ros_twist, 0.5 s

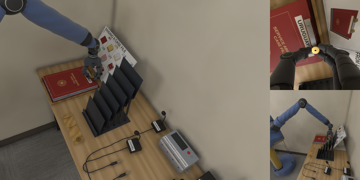R 705 -825 57, -1 1 -100, 23 -97 -1, 19, tips 0 -21 177, 15 19 178, -15 20 179. Base. Camera -248 -946 1014, 67 -13 -73, -1 -98 18

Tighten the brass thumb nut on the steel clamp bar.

twist: {linear: {x: 0.003, y: 0.000, z: 0.000}, angular: {x: -0.01, y: 0.02, z: -1.02}}
gripper: {position: 0.000}
thumb: {thumb_x: 0.000, thumb_y: 0.023, thumb_z: -0.014}
index: {index_x: 0.000, index_y: -0.013, index_z: -0.007}
middle: {middle_x: 0.000, middle_y: -0.022, middle_z: -0.009}
cmd_vel: {linear: {x: 0.000, y: 0.000}, angular: {z: 0.000}}
